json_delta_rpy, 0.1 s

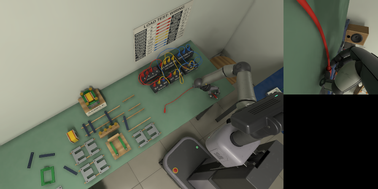R 261 -347 2, -71 11 -69, -18 -98 3, 5, tips 14 25 90, 15 49 92, 6 37 62, -8 34 55. Base. Camera 224 436 1329, 28 -28 -92, -68 -73 1

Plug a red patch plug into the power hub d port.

{"arm": {"grip": 0.00, "thumb": {"thumb_x": 0.6, "thumb_y": 4.1, "thumb_z": -1.6}, "index": {"index_x": 1.1, "index_y": -3.5, "index_z": -1.5}, "middle": {"middle_x": 0.0, "middle_y": -0.2, "middle_z": -1.8}, "ring": {"ring_x": 0.0, "ring_y": 0.0, "ring_z": -2.1}}}
